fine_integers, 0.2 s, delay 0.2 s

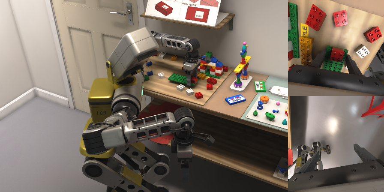R 291 -447 158, 0 0 -100, 0 -100 0, 110. L 350 325 40, 0 0 -100, -48 -88 0, 63. Base. Camera 277 -1372 1074, -10 83 -55, 99 7 -8
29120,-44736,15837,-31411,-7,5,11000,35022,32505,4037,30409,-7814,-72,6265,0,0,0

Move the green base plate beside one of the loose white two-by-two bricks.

29112,-44723,15877,-31414,-6,1,11000,35239,32176,2242,30394,-7817,-46,5262,3,0,0
